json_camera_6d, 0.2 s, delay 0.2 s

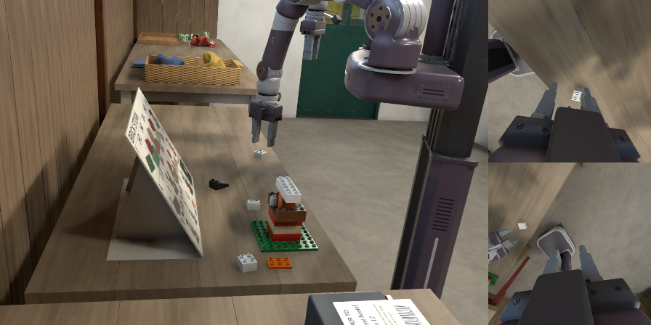R 234 -376 1628, -7 93 35, 54 -26 80, 37. L 61 -70 1483, -7 94 34, -81 -25 53, 47. Base. Camera 525, 7 -93 -35
{"right": {"position": [0.234, -0.376, 1.628], "rotation": [-0.837, -0.252, 0.486, 0.542, -0.260, 0.799], "gripper": 0.037}, "left": {"position": [0.061, -0.070, 1.483], "rotation": [-0.587, 0.237, -0.775, -0.807, -0.253, 0.534], "gripper": 0.047}, "base": [0.000, 0.000, 0.000]}

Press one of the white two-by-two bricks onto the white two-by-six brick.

{"right": {"position": [0.234, -0.376, 1.629], "rotation": [-0.837, -0.251, 0.486, 0.542, -0.259, 0.799], "gripper": 0.037}, "left": {"position": [0.058, -0.068, 1.537], "rotation": [-0.635, 0.226, -0.738, -0.769, -0.272, 0.578], "gripper": 0.047}, "base": [0.000, 0.000, 0.000]}
